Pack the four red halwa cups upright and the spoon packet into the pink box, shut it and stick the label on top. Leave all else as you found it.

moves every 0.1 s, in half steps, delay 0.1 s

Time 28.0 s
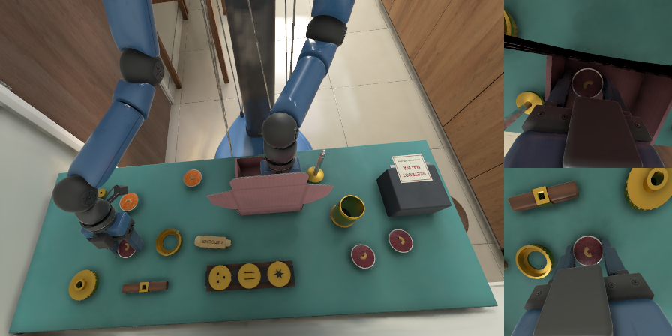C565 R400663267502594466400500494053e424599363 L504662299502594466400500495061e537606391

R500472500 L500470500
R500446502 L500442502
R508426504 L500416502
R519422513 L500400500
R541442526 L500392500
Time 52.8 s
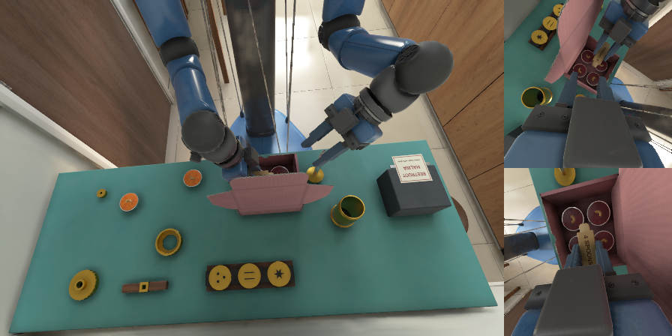C565 R492642308534594501504500400029e443605380 L522613306434573479462492592039e546606389

R526500501 L554480444496512504500
R508500498 L555508436494516506500
L553530430492518508500
L551542428490520508500
L547544430490520506500
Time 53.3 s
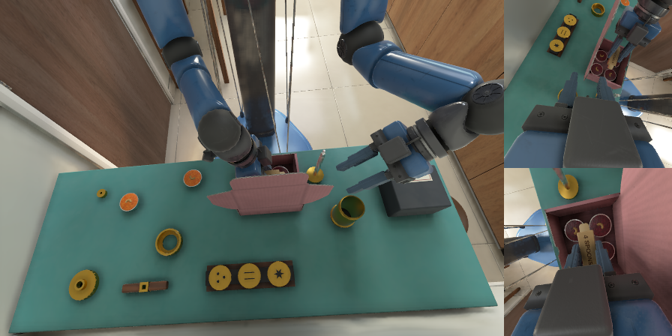C565 R496642308534594501505500400029e445604379 L538618286426566487480497598039e555599369

L541536434492518506500
L520512447494510504500
L500492460
L493490478
hold
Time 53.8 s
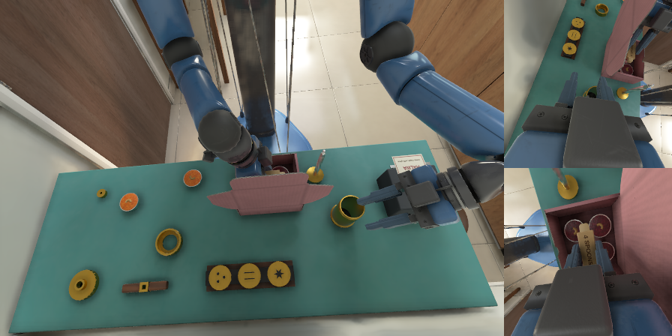C565 R496643308534594501505500400029e445604379 L542619275424564490486500599039e560592356

hold
hold
hold
R502522500
R502544502
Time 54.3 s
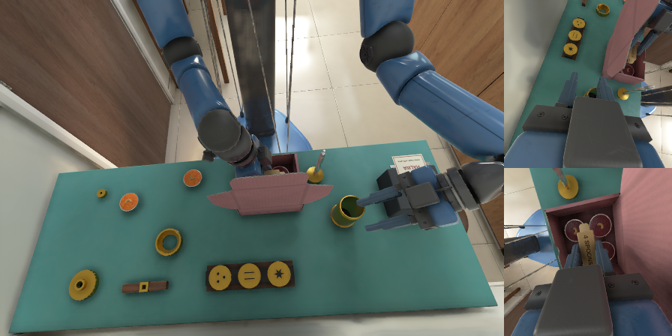C565 R496645308534594501505500400029e444604379 L542619275424564489486500599039e560592356

R502550502
R502546500
R500538502
R500526502500500500513
R500514500
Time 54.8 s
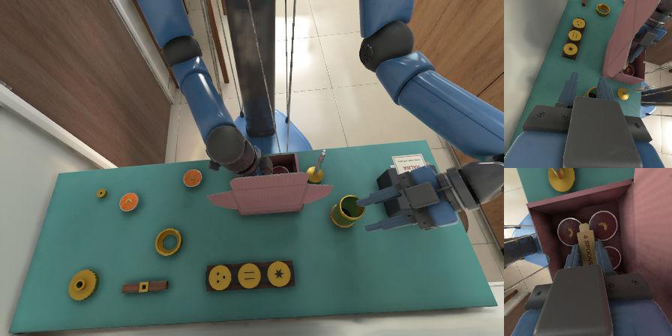C565 R496656308534594502505500400029e444605380 L542619275424564489486500599039e560592356

hold
hold
hold
hold
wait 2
R500472502
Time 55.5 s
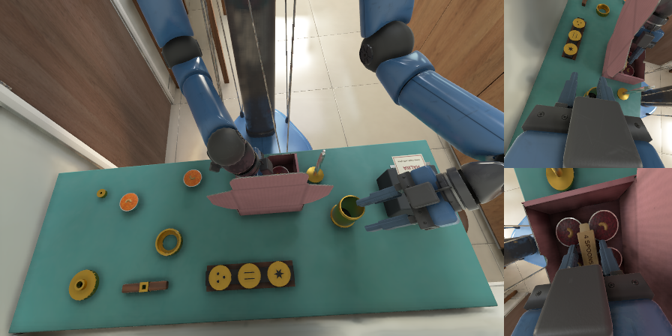C565 R496657308534594502505500400042e444605380 L542619275424564489486500599039e560592356

R498442500500500498497
R496422500500500496500
R490414500500500492500
R476422499501502482500
R464434496501504472500
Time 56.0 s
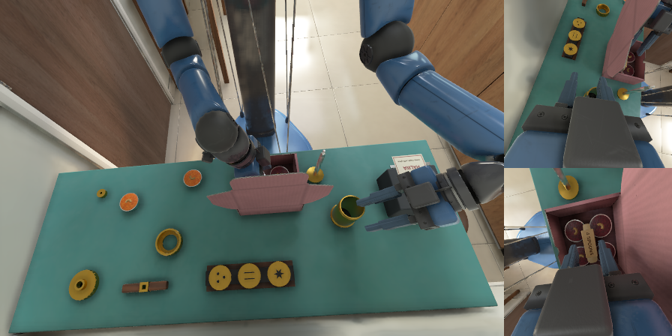C565 R494637308541591501504499400039e443605380 L542619275424564489486500599039e560592356

R458440496501506466500
R454442498502506464500
R454442498500504464500
R456442496499504466500
R454442488501504470500
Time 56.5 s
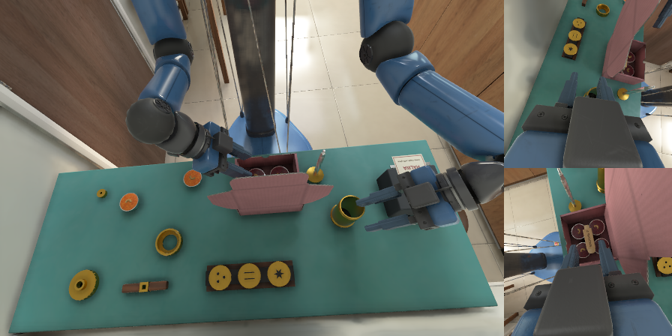C565 R481620307569573499499499400039e436606383 L542619275424564489486500599039e560592356

R451442474501504476500
R446448456501502486500
R443456439
R443478425
R448500416
